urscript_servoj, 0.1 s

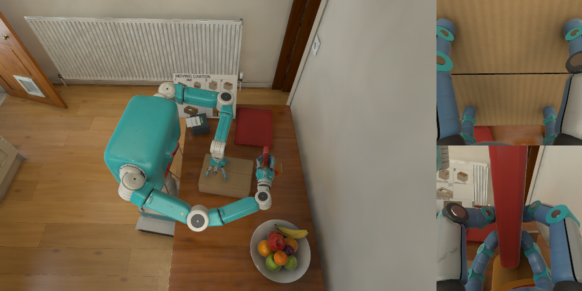R joints 70 27 -37 52 140 -64 50, 607 -13 1095, -1 100 -1, 80 1 -60, 28, tips 0 -21 120, 20 0 120, 0 20 121, -22 0 121. L joints 84 25 -77 102 -96 86 -42, 372 10 874, 0 0 -100, -71 -70 0, 126, tips 0 73 123, 73 0 123, 0 -73 123, -73 0 123. Torso joints 404. Base. Camera 476 -666 2129, -9 55 -83, 99 17 1
servoj([1.2304, 0.4726, -0.6506, 0.9064, 2.4465, -1.1144, 0.8757]) # right
rq_move(199) # right
set_thumb([0.000, -0.021, 0.120]) # right
set_index([0.020, 0.000, 0.120]) # right
set_middle([0.000, 0.020, 0.121]) # right
set_ring([-0.022, 0.000, 0.121]) # right
servoj([1.4742, 0.4397, -1.3356, 1.7875, -1.6748, 1.5084, -0.7321]) # left
rq_move(0) # left
set_thumb([0.000, 0.073, 0.123]) # left
set_index([0.073, 0.000, 0.123]) # left
set_middle([0.000, -0.073, 0.123]) # left
set_ring([-0.073, 0.000, 0.123]) # left
set_torso([0.404])
set_base([0.000, 0.000, 0.0000])

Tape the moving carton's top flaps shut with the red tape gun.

servoj([1.2141, 0.3967, -0.6507, 0.8235, 2.4246, -1.1201, 0.7948]) # right
rq_move(229) # right
set_thumb([0.000, 0.001, 0.108]) # right
set_index([-0.015, 0.003, 0.094]) # right
set_middle([-0.001, -0.018, 0.087]) # right
set_ring([0.016, 0.003, 0.091]) # right
servoj([1.4581, 0.4382, -1.3473, 1.7789, -1.6807, 1.4976, -0.7405]) # left
rq_move(17) # left
set_thumb([0.000, 0.070, 0.124]) # left
set_index([0.069, 0.000, 0.124]) # left
set_middle([0.000, -0.061, 0.127]) # left
set_ring([-0.065, 0.000, 0.125]) # left
set_base([0.000, 0.000, -0.0003])
